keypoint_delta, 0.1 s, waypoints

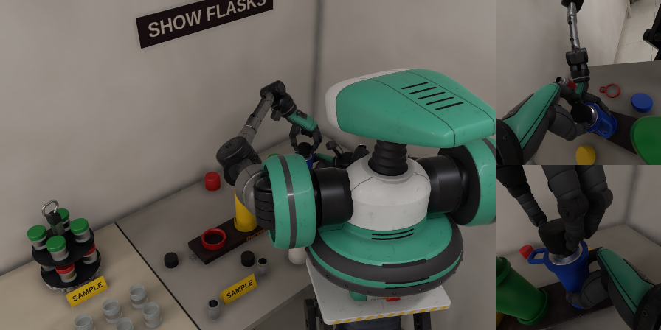R 156 1022 1299, -71 69 -9, -13 0 99, 52, tips 16 12 124, 24 78 125, 7 80 125, -10 43 56, -22 41 51. L 155 904 1299, 0 100 -1, -99 0 14, 34, tips 15 -22 124, 24 -72 126, 6 -70 124, -10 -42 56, -22 -41 51. Base. Camera 1116, -2 60 80, 100 3 0

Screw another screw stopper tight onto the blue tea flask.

R501500500497501514501501485t503537490i498482497m499485497r500500500l501499501 L498500499517501506485501497t503477494i498516496m500507498r499499499l500500500 B499500500
